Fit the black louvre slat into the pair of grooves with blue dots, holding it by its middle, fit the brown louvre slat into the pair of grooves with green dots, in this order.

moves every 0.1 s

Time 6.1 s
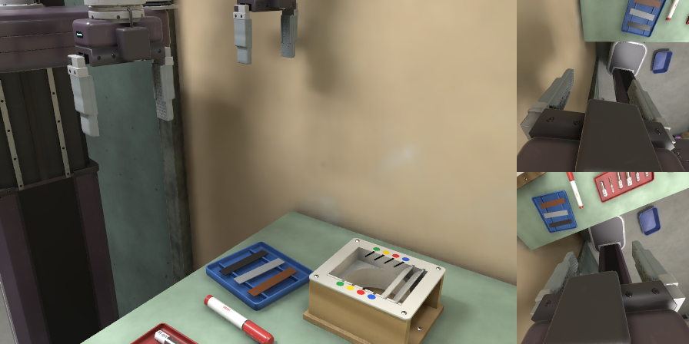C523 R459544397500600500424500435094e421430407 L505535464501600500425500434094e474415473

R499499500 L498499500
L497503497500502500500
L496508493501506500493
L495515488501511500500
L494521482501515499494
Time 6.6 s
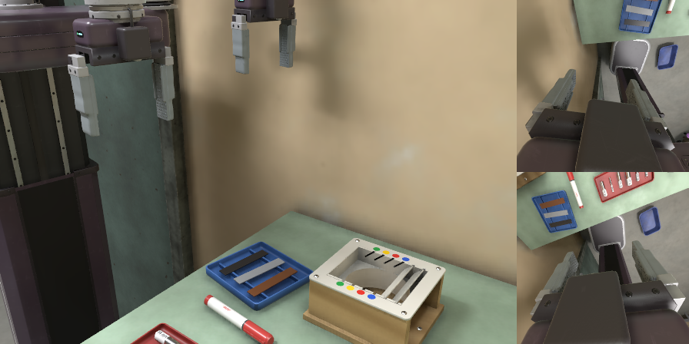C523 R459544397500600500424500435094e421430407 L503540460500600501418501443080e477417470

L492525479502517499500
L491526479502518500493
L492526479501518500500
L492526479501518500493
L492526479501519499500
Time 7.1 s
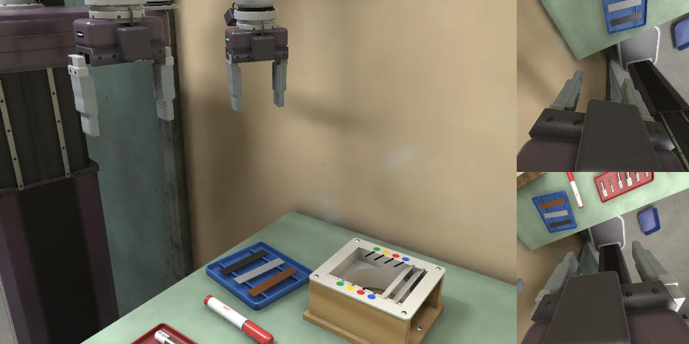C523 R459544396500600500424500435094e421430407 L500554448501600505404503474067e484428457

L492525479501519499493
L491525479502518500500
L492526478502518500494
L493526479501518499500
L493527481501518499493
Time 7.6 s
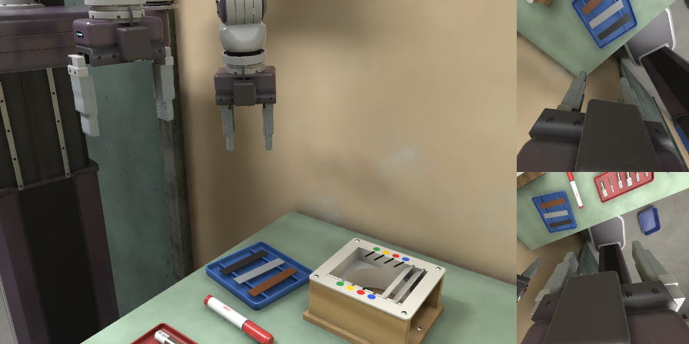C523 R459544396500600500424500435094e421430407 L496569437504600508400504508046e483442444

L493527483501518500500
L495528484501518500493
L496529487501518500500
L496530489501518500493
L497531491501518499500
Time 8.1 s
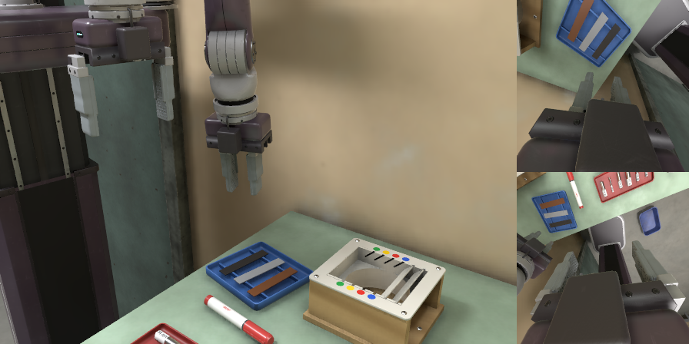C523 R459544396500600500424500435094e421430407 L493586429507599510408502540033e481458435

L498533494502518499493
L498533495502518499500
L499533495501518500500
L499531496501517500500
L499527497501515499500
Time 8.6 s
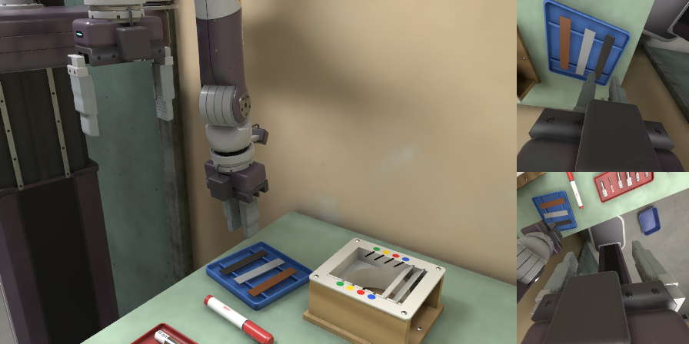C523 R459544396500600500424500435094e421430407 L493604427510599511426500567026e480477431

L499520497500511499500
L499513498500508500500
L499507499500505500500
L500504499
L500502500500501499500
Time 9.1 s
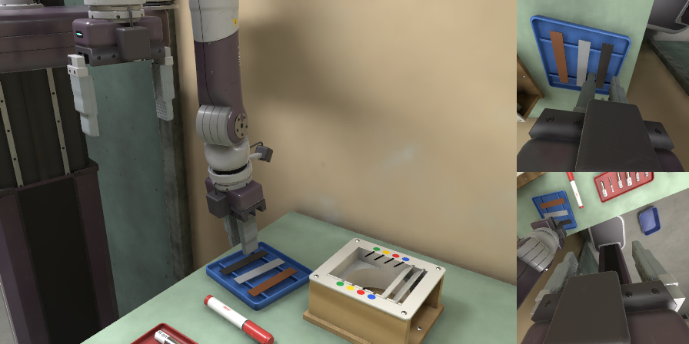C523 R459544396500600500424500435094e421430407 L493610426511599511434500575026e479484430

hold
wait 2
L499499500
hold
L498498501
hold
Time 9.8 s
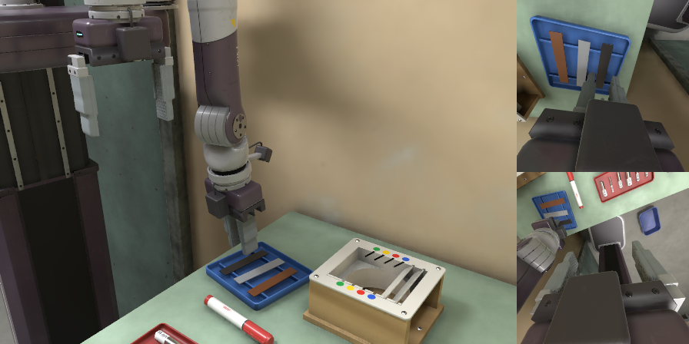C523 R459544396500600500424500435094e421430407 L493610426512599511434500575026e478484431

hold
L499501500
L500509500499500500500
L501517500
L500516500
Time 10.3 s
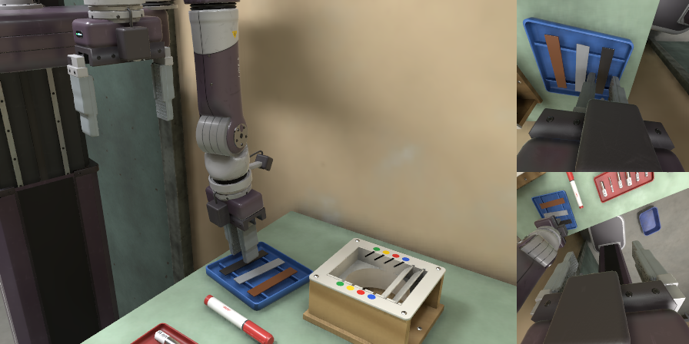C523 R459544396500600500424500435094e421430407 L493615426512599510434500575026e479488431

L500510500500499500500
L499506500
L499504500
hold
hold
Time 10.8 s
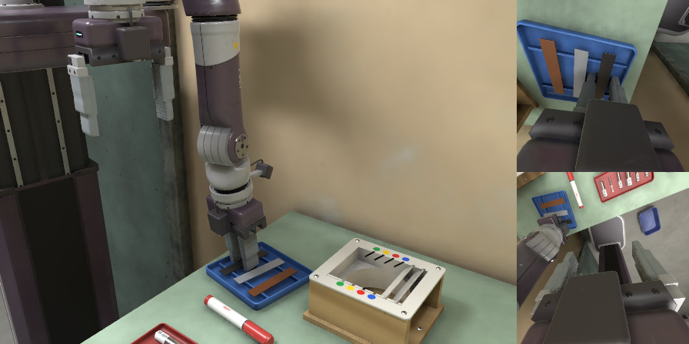C523 R459544396500600500424500435094e421430407 L493618426512599510433500574026e479492430

L499499500499500500474
hold
hold
hold
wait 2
L500494500
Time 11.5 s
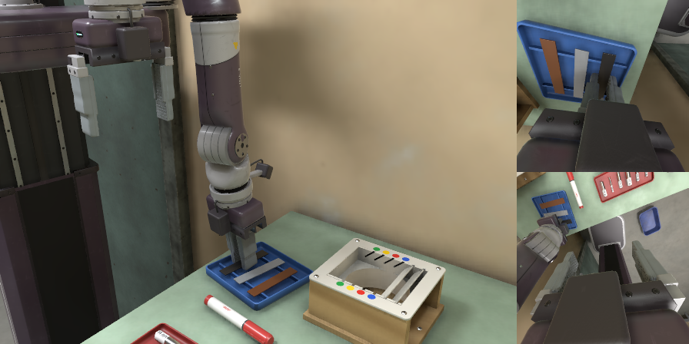C523 R459544396500600500424500435094e421430407 L493617426512599510433500574017e479492431

L502488499499500499500
L511477493496499495500
L521467486493498491500
L529462481491497488500
L534463479489497487500e490480522
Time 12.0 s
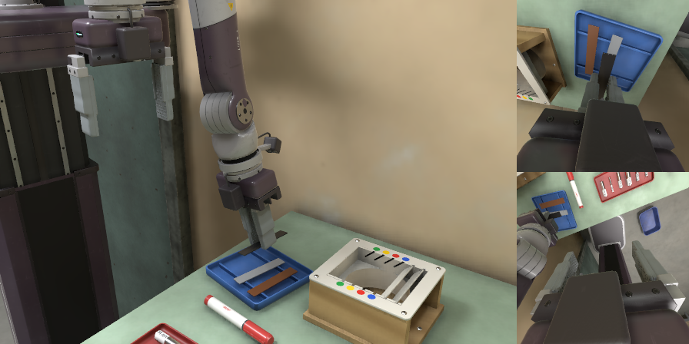C523 R459544396500600500424500435094e421430407 L503602419525597499432518571017e475482438

L538468475488497486500e494489516
Re501501500 L542475472488496486500e498498511
Re501500500 L545483470488496485500e501509506
Re502499500 L546489469488497485500e504518503
L547493468488497486500
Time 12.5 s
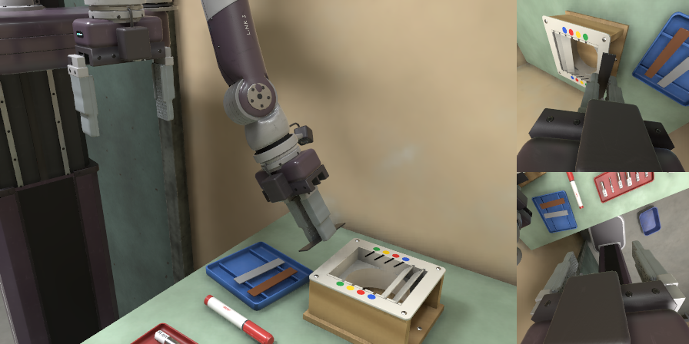C523 R459544396500600500424500435094e421429407 L527593403548586481437549560017e476482443

L546495469488497486500
Re501500500 L540499474490497487500e510527493
R498500501e502500500 L532503479491498489500e512525491
Re503500499 L523505483493499492500e508523494
Re503500499 L516506489495499495500e506520496
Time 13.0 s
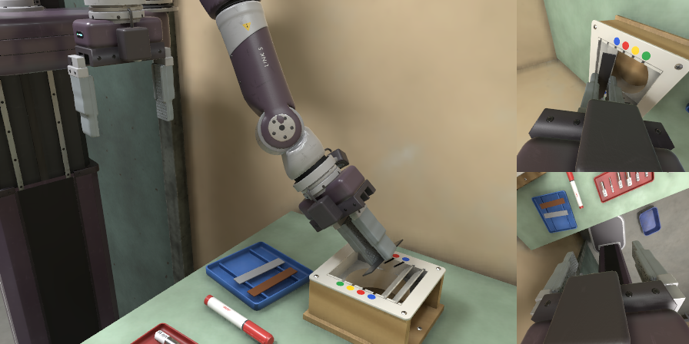C523 R459545396500600500424500435094e422429407 L545594391564572472445568548017e480496440

Re503500499 L510505493497499497500e505514496
Re503500499 L506503496498500498500e503509497
L502501498499500498500e503505497
L500501499e502502497
hold
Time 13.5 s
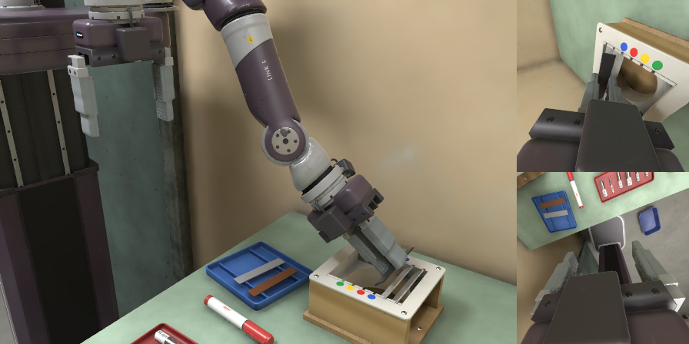C523 R459545396500600500424500435094e422429407 L548596390566569470447571546017e482500439

hold
L500498500
hold
L499500501
L499502501
L500505501501500499500
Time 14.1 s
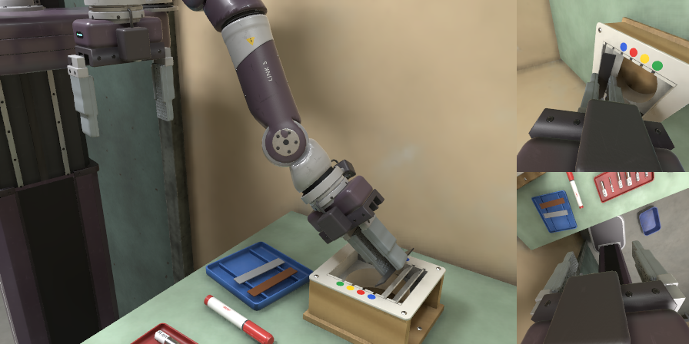C523 R459545396500600500424500435094e422429407 L548596390566569470447571546017e482501439

L500505501
L499504501
L499503501
L499502500
L498501500
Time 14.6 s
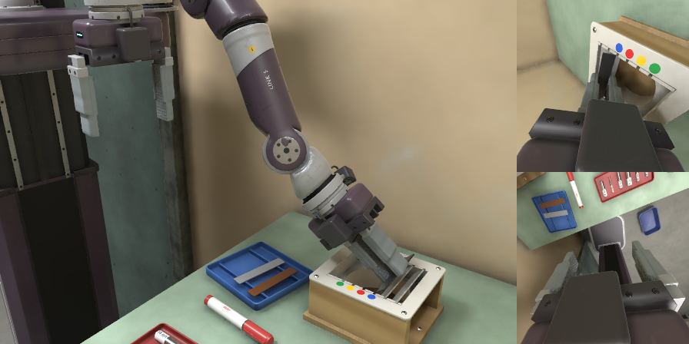C523 R459545396500600500424500435094e422429407 L548599390566569471447571547017e483503438

L497502500500501500500
L497502500499501501500
L497503500499501502500
L497503501499500502500e503500499
L498501501e504498498
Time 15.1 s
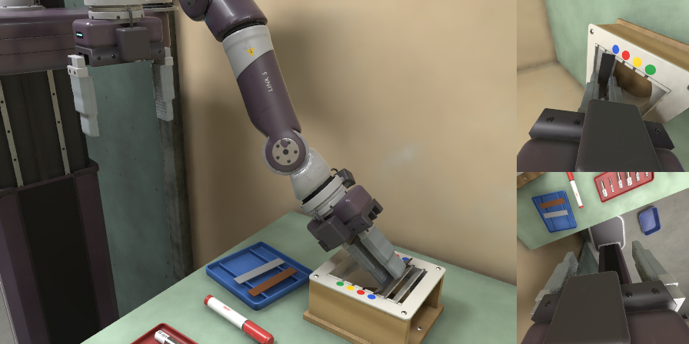C523 R459544397500600500424500435094e422429407 L547600390565569469446571546017e483504439

L498502502499499501500
hold
L499501502499500501500
hold
hold
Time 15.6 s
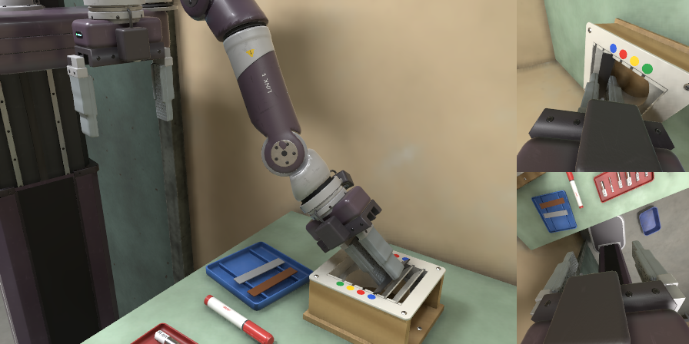C523 R458545396500600500424500435094e422429407 L547601390564570469445571545017e483504439

hold
hold
L498501501
L497502502
L496503503
L496503503
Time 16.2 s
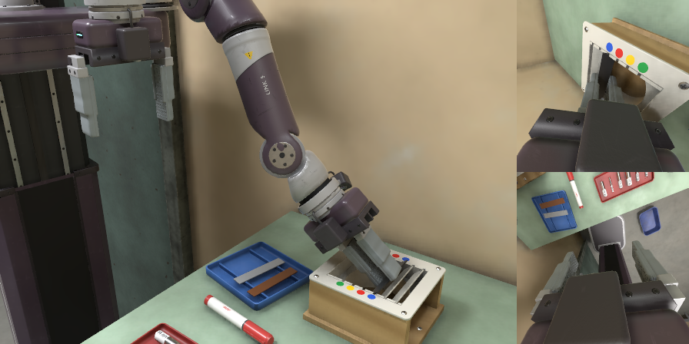C523 R459545396500600500424500435094e422429407 L546602391564570468445571544017e482504439

L496503503
L496503503500500500510
L497502502500500500505
hold
hold
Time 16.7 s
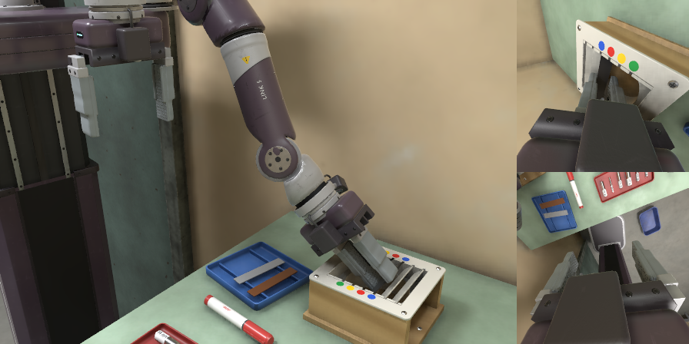C523 R459545396500600500424500435094e422429407 L545604392564570468445571544022e482506440

hold
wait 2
L497496501
L494492503501500500500
L490484506503501503500
L484478509506502507500
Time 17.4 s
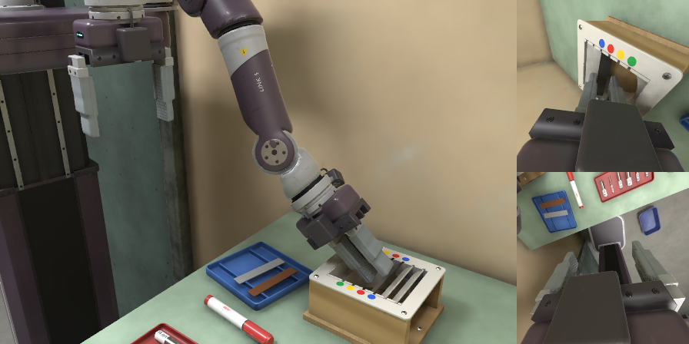C523 R459545396500600500424500435094e422429407 L543600393563572469444569546022e481501440

L477478513510502510500
L469483518512503512504
L463491521513503514500
L459500524513503515500
L460507524513503514500
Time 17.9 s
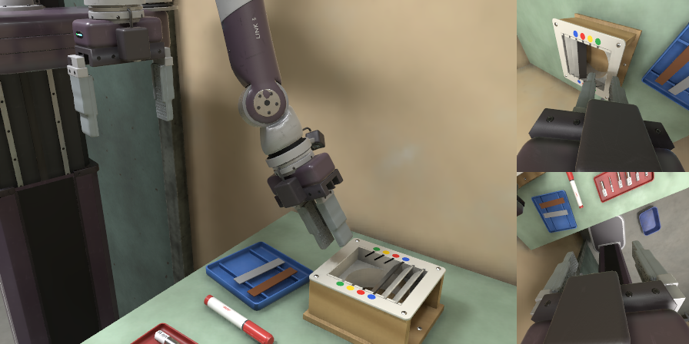C523 R458545397500600500424500435094e422429407 L527594403544588483435545561026e482480436

L463512522514504514500
L467519520514504515500
L472524517513503515500
L479527513512503513500
L484526510510503510500
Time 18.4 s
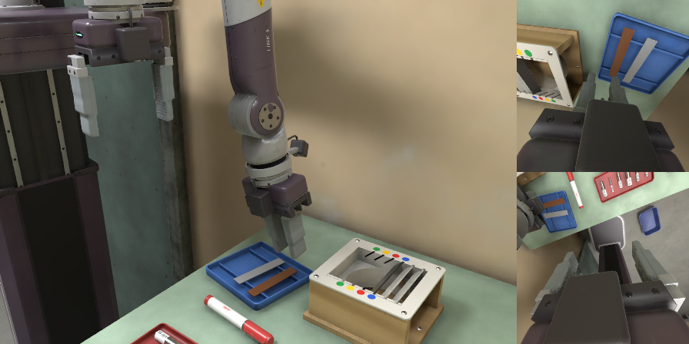C523 R459545396500600500424500435094e422429407 L511604412520598503432512572026e490480423

L489520507507502507500
L493513503504501505500
L496507502502501503500
L498503501
L499501500500500500500
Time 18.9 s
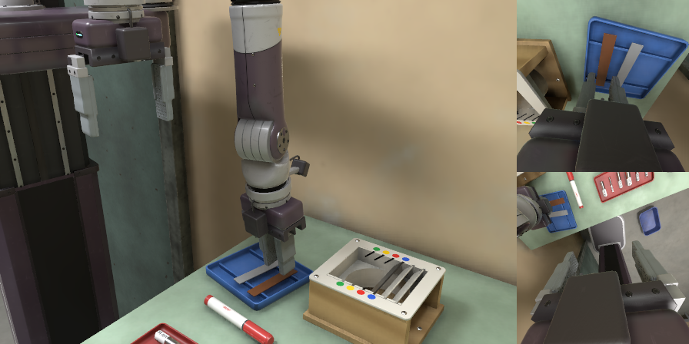C523 R458544397500600500424500435094e422428407 L508612414512599511433500574026e493486419

hold
hold
hold
L500504499
L501510499499499500500
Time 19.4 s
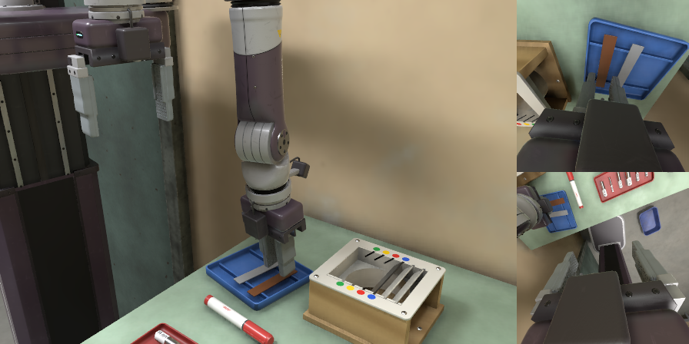C523 R459545396500600500424500435094e422428407 L508613414512599511433500574026e493487418

L500511500
L500509500
L499507500
L499504500
hold
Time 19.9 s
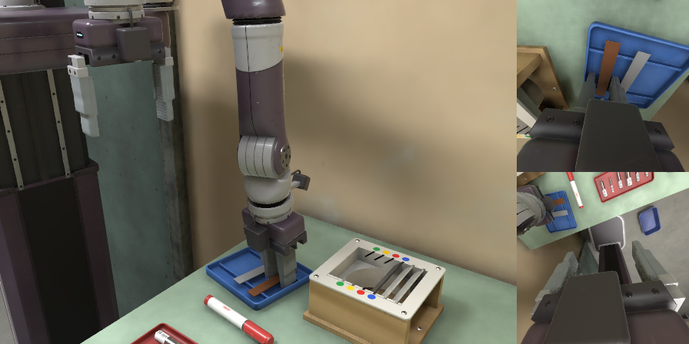C523 R459545396500600500424500435094e422428407 L508618414511599510432500574026e493492419

hold
L499499501500500500474
hold
hold
hold
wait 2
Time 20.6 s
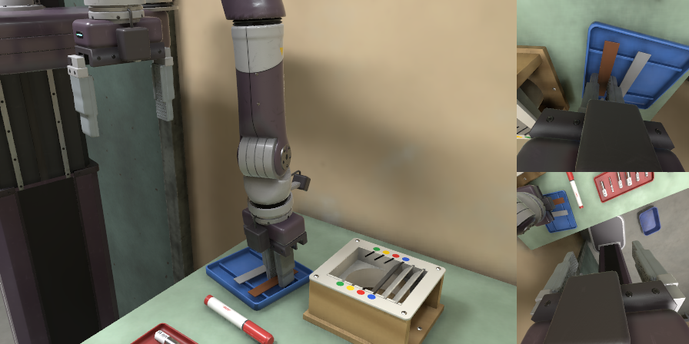C523 R459545396500600500424500435094e422428407 L508618414511599510432500574017e493493419

L499495500500500499500
L501489500499500498500
L505479498496499495500
L509472496493498492500
L512468496491497489500
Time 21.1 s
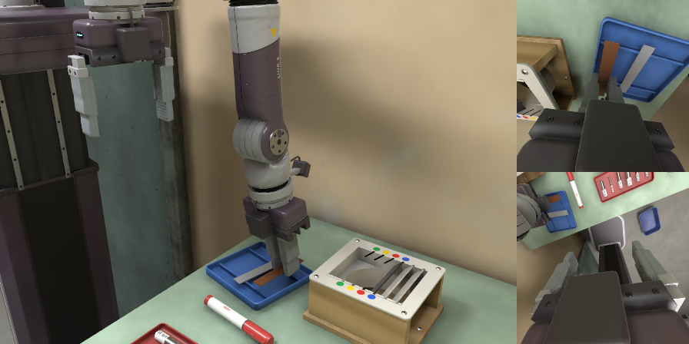C523 R459545396500600500424500435094e422428407 L511610412518598505432509572017e491485421

L513469496490497488500
L514471496490498487500
L516474495490498487500
L520479493490497487500
L524484491490497487500
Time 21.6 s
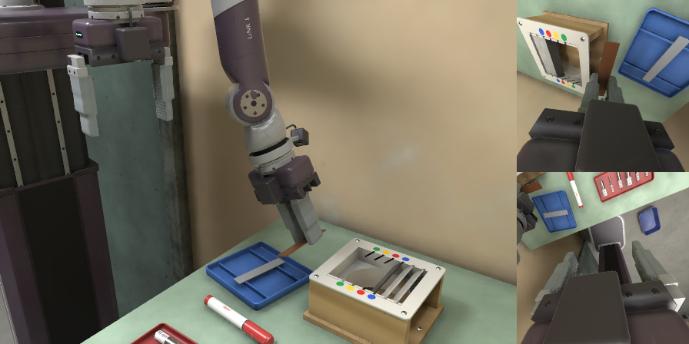C523 R458544397500600500424500435094e422429407 L520595408541591488434538565017e482478435

L528489489490497487500
L530493489490498487500
L528498489490498488500
L525502491491498489500
L518505493493498491500
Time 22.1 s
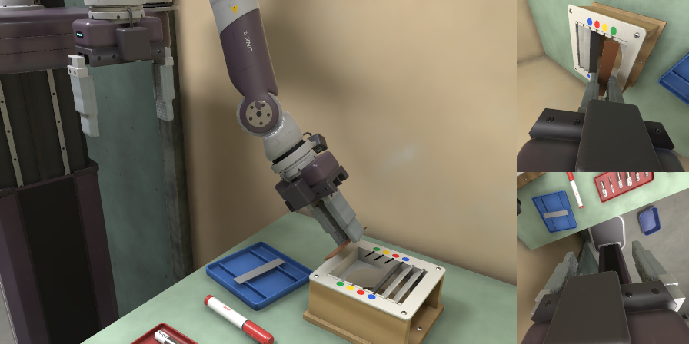C523 R459545396500600500424500435094e422429407 L536593402560576475442562553017e480487441

L513507495495499493500
L508506497496499495500
L504505499498500497500
L501503500499500498500
L500501501
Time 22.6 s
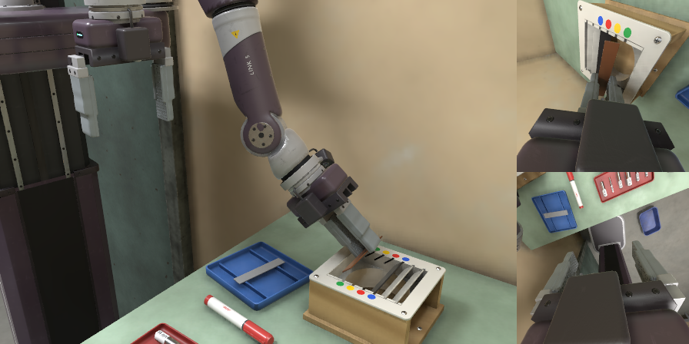C523 R459545396500600500424500435094e422428407 L541596401566569471447570548017e480495442

L499500501
hold
hold
L500503500500500501500
L501506499500500502500
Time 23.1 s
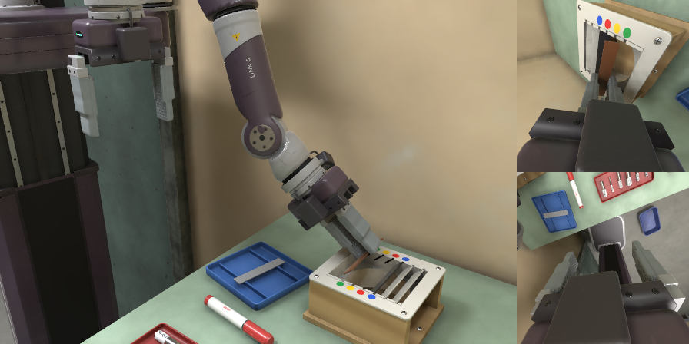C523 R459545396500600500424500435094e422429407 L541597401566570471446570547017e480496442

L500506500
L499503500
L498503500
L499502500
L498502500
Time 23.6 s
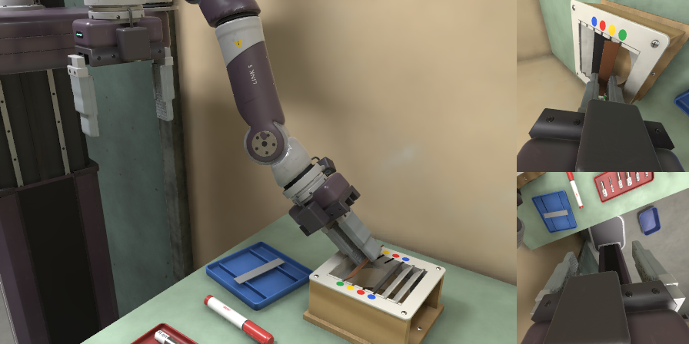C523 R458544397500600500424500435094e422428407 L541600400565570471446569547017e481498442

L497502499500501500500
L498502499499501501500
L499502500498501501500
L499502501498500501500
L498502501498499502500
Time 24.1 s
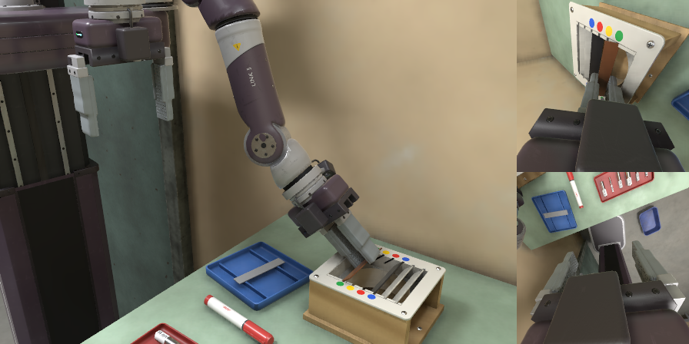C523 R458544397500600500424500435094e422429407 L541601400563571469445570546017e481499443

L498502502
L498502501
L499501501
hold
hold
hold
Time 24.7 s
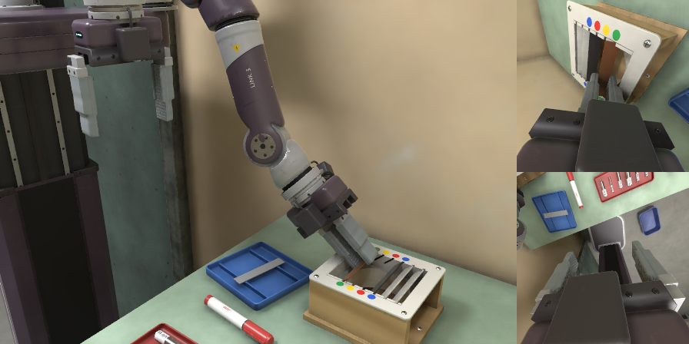C523 R458545396500600500424500435094e422429407 L540601401563571469444570545017e481500444

L499502501505499506508
L499503502509499511500
L499503501511500514508
L499502500511500514500
L499501500511500514500
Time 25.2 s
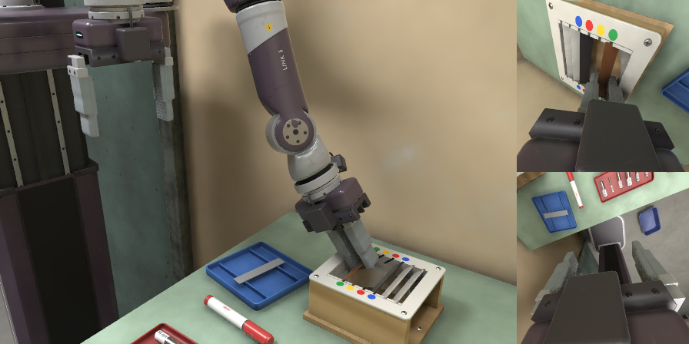C523 R459545396500600500424500435094e422429407 L540603401547587483431548555017e489492436

L499501501511500514500
L498501501509500512500
L499501501508500510500
L499500502508500509500
L498501503508500509508
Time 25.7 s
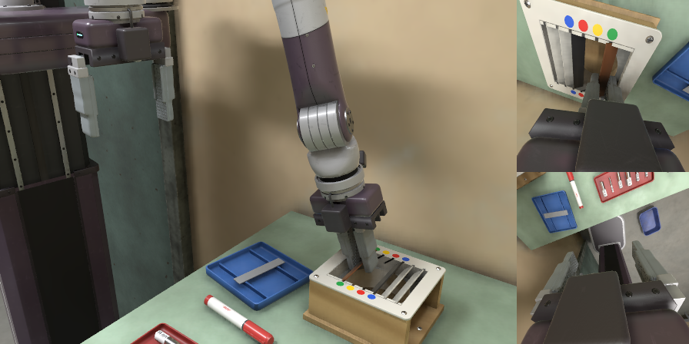C523 R459545396500600500424500435094e422428407 L540604402528596498424523561016e501486425

L498501501508500510500
L496500499506500509510
L496499498502500505504
hold
hold
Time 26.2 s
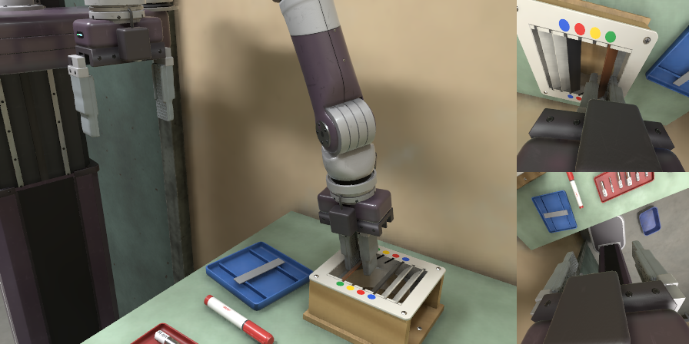C523 R459545397500600500424500435094e422428407 L539605402518598505422511562019e502489425

hold
hold
L499496500
L498492500
L497487500
L496481500
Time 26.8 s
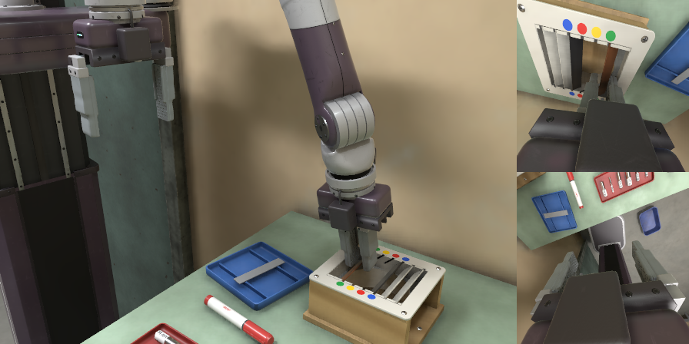C523 R459545396500600500424500435094e422428407 L539602401518598505422511562019e502486425

L495474500
L494468500500500500516
L495461500
L495456500501500501518
L495462500
